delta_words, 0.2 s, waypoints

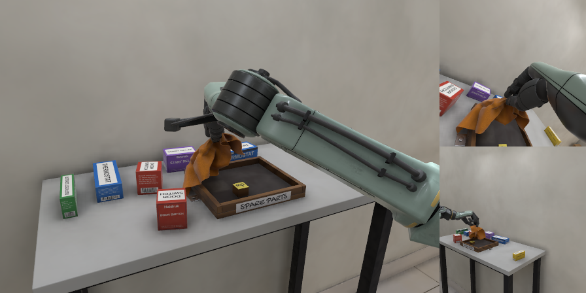R -6 201 631, -6 81 59, -7 -59 80, 0, tips 20 49 149, 33 61 150, 9 63 151, -14 52 67. Camera 339, 0 35 94, 100 -1 0

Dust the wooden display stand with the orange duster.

R right 2 down 4 away 2 tipaway 0t500516494i496489496m499489495
